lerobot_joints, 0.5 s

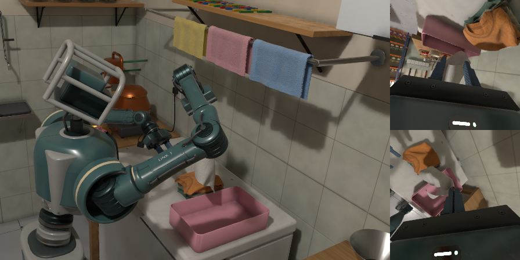R joints 123 22 -82 93 -91 98 0, 488 -49 410, 57 0 -82, 78 -33 54, 1. L joints 62 66 -61 120 105 -47 -27, 440 128 186, 27 -77 -57, 94 34 -1, 41. Torso joints 394. Base. Camera -287 -1135 927, 51 77 -39, 85 -52 8
{"right_j1.pos": 123.0, "right_j2.pos": 21.5, "right_j3.pos": -81.9, "right_j4.pos": 92.9, "right_j5.pos": -91.4, "right_j6.pos": 97.6, "right_j7.pos": 0.2, "right_grip.pos": 1, "left_j1.pos": 62.2, "left_j2.pos": 66.3, "left_j3.pos": -60.7, "left_j4.pos": 120.3, "left_j5.pos": 104.9, "left_j6.pos": -47.2, "left_j7.pos": -26.6, "left_grip.pos": 37, "t1.pos": 394.5, "forward.pos": 0.0, "left.pos": 0.0, "turn_left.pos": 0.0}

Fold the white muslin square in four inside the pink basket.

{"right_j1.pos": 123.0, "right_j2.pos": 21.5, "right_j3.pos": -81.9, "right_j4.pos": 92.9, "right_j5.pos": -91.5, "right_j6.pos": 97.6, "right_j7.pos": 0.2, "right_grip.pos": 2, "left_j1.pos": 62.2, "left_j2.pos": 66.3, "left_j3.pos": -60.6, "left_j4.pos": 120.3, "left_j5.pos": 104.9, "left_j6.pos": -47.2, "left_j7.pos": -26.5, "left_grip.pos": 37, "t1.pos": 394.5, "forward.pos": 0.0, "left.pos": -0.1, "turn_left.pos": 0.0}
